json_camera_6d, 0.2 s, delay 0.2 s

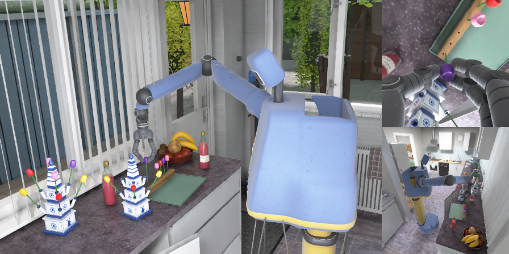R -251 177 2176, 6 98 22, 99 -8 9, 14, tips 0 -19 175, 15 18 178, -15 17 177. Base. Camera 1950, -5 -96 -29
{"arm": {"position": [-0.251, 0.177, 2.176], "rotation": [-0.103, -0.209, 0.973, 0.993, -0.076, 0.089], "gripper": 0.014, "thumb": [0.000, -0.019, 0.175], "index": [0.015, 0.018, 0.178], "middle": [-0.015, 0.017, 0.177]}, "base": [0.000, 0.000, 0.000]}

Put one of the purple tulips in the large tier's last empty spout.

{"arm": {"position": [-0.300, 0.146, 2.129], "rotation": [-0.077, 0.096, 0.992, 0.992, -0.093, 0.086], "gripper": 0.000, "thumb": [0.000, -0.008, 0.171], "index": [0.015, 0.009, 0.174], "middle": [-0.015, 0.009, 0.174]}, "base": [0.000, 0.000, 0.000]}
